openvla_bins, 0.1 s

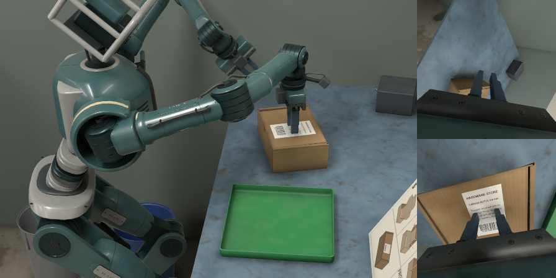R 234 -38 1930, 5 86 51, 11 50 -86, 35. L 139 -195 2072, 64 48 60, 70 -69 -18, 16. Base. Camera 1040, -4 -86 -51

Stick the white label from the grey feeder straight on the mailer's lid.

125 123 125 128 128 128 83 128 128 128 128 128 128 37 128 128 128
